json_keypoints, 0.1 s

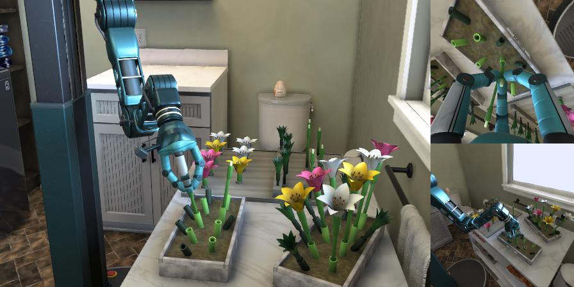R 361 -432 141, 25 -4 -97, -21 97 -10, 7, tips 0 -12 150, 10 6 150, -10 6 150. Base. Camera 527 -1429 585, -10 94 -32, 99 10 0
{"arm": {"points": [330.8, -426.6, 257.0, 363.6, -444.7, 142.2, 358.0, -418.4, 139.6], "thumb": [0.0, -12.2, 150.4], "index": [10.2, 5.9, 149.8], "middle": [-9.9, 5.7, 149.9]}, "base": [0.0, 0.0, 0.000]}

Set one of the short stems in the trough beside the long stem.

{"arm": {"points": [333.8, -426.2, 246.4, 365.9, -441.0, 131.3, 361.7, -421.5, 129.4], "thumb": [0.0, -3.3, 145.6], "index": [-0.3, -0.3, 143.3], "middle": [0.8, -0.5, 143.4]}}
